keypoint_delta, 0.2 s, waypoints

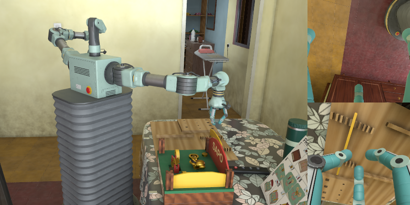R 351 561 1418, -1 100 0, -99 -1 10, 26, tips 0 -21 146, 18 11 146, -18 11 146. L -465 399 2140, 0 100 0, 73 0 -68, 142, tips 0 82 147, 71 -41 147, -71 -41 147. Base. Camera 737, 0 30 95, 100 -1 0

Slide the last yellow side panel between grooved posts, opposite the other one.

R517576556508499507499500492t500499500i500501500m500500500 L500500500500500500500500500 B500500500
